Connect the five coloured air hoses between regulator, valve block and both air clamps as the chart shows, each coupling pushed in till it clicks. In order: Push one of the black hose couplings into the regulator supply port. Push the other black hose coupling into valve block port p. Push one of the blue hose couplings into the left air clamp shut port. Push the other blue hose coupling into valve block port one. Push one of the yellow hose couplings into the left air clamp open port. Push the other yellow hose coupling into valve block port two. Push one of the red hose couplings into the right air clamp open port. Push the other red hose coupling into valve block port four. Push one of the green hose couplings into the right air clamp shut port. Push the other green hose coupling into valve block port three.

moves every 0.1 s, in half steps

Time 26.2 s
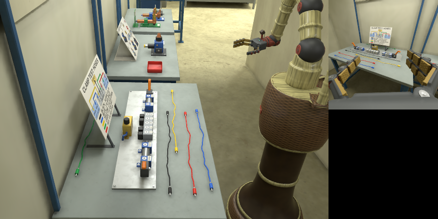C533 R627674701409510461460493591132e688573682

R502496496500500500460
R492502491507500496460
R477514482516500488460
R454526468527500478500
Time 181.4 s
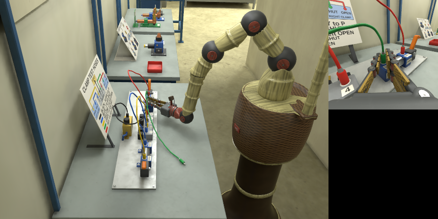C533 R481738640423503563563501577014e563636590

hold
R502496496500500500510
hold
hold
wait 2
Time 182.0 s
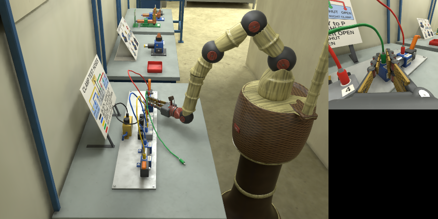C533 R481738640423503563563501577019e563636589

R503496498
hold
hold
hold
hold
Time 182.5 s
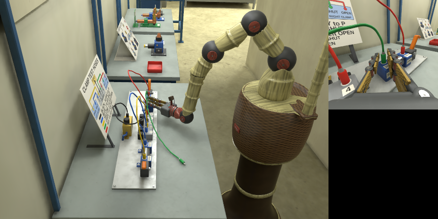C533 R481738640423503563563501577024e563635590

R521492484
R537486469497500495500
R551474458488500484500
R554460454478502473505
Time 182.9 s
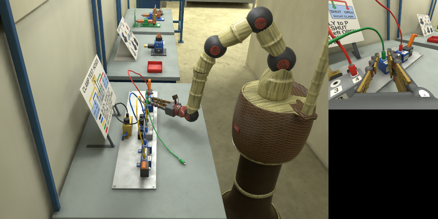C533 R489735633423513563563501577024e565627586

R561458447474506462500
R565462438471510454500
R564470429472514452500
R563474424475516450500
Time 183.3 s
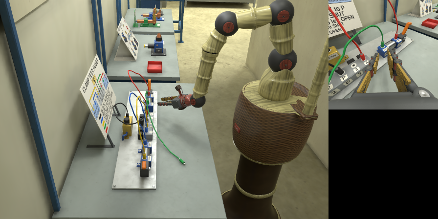C533 R502728620438548562568495573028e572597577

R562478418477518448500
R561478414477520453500
R554480406479520459500
R546484402479516466500
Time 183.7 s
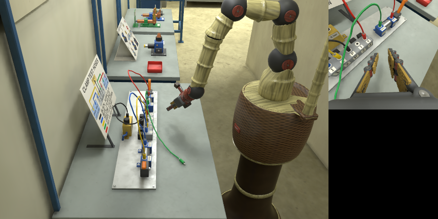C533 R514724601465573558574483565029e574577565

R536488396478512476500
R525492394480510487500
R515494393479508497500
R509500392478506502500
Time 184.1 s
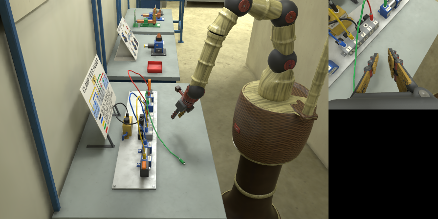C533 R519723578474583549577487563029e575569555

R507504391477504501500
R507508391476504496500
R508514393473506491500
R510520396471508485500
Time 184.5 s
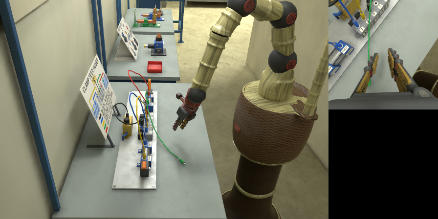C533 R521726555478591535579495561029e576567547

R513526402471508476500
R515530408470508472500
R514534418468508473500
R513540430467508478500
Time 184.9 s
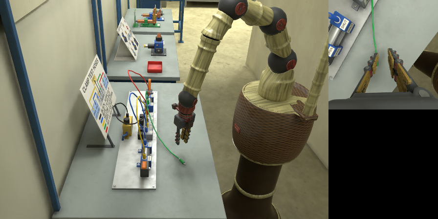C533 R523733536498599517582492557029e566568541

R513546442465506482500
R509548459466504488500
R505550478468504494500
R500536493476502499500
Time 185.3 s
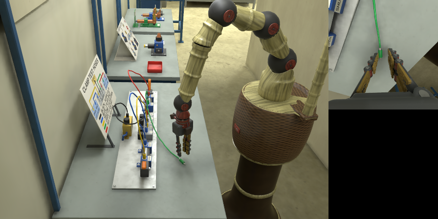C533 R525744529506600496583498556029e558576543

R498516501
hold
hold
hold
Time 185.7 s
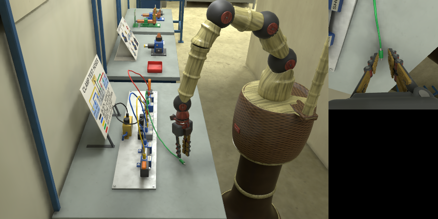C533 R525745528505600493583500556029e556578545

hold
R500498504
R500498507
hold
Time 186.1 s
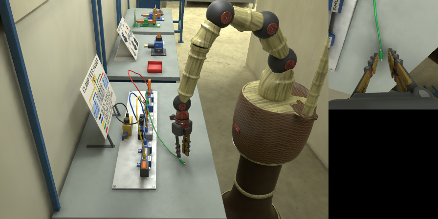C533 R524745529505600492583500556029e556578545

hold
hold
R498510497499502503500
R496524493
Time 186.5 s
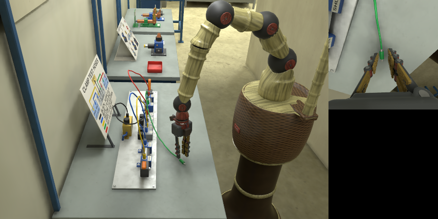C533 R524747528504600492583501555029e556579545

R496528493500502500500
R498524497500502500500
R499520498
R506518501
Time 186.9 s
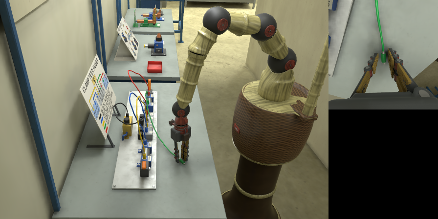C533 R523753527504600493584501554029e553584543

R504510502
hold
hold
R501500502498500501471
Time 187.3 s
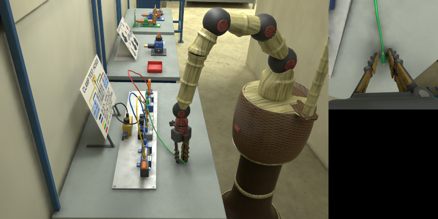C533 R523753527504600493584501554029e553585543

hold
hold
hold
hold
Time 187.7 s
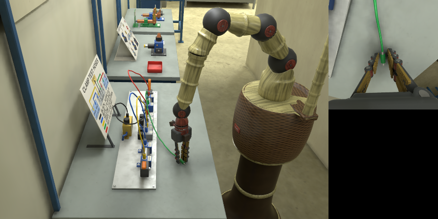C533 R524753527504600493584501554024e553585543

hold
hold
hold
hold
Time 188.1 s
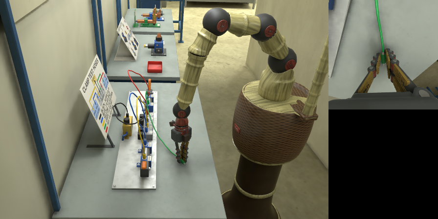C533 R523753527504600492584501554015e553585543

hold
hold
hold
R499474503501500502500
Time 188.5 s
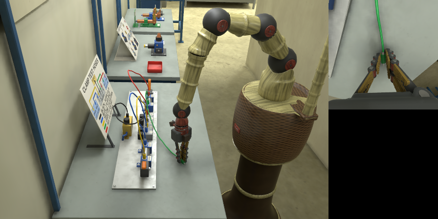C533 R523753527504600492584501554014e553585543

R499450506504500502500
R498440511512498504500
R499448517522496505500
R496450517527496509500
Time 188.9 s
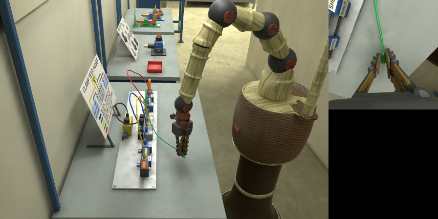C533 R523742529500600503583498556014e557576541

R493450519529496512500
R484440534532490517500
R477428553536482522500
R470424571537476524500
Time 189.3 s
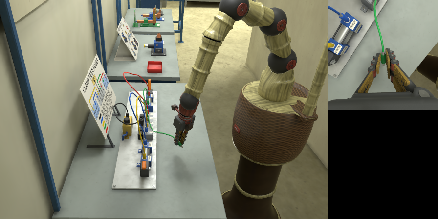C533 R519729537486596524578496563014e567568538

R468428587539474525500
R466446600539476520500
R468466606536480515500
R467484611533482515500
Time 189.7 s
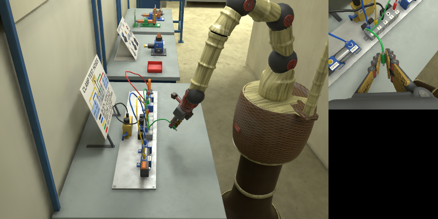C533 R512720558469585543567487573014e573565543

R463492614531480523500
R459496607529478534500
R456496592523478544500
R454498581521476551500
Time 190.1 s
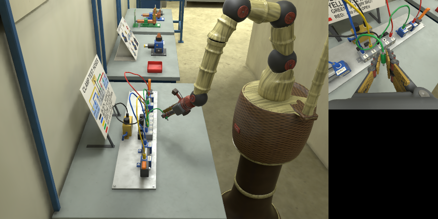C533 R503720579444565551559488580014e573574551

R452500573518476555500
R448504567517478556500
R445508563518480555500
R447518558518484550500
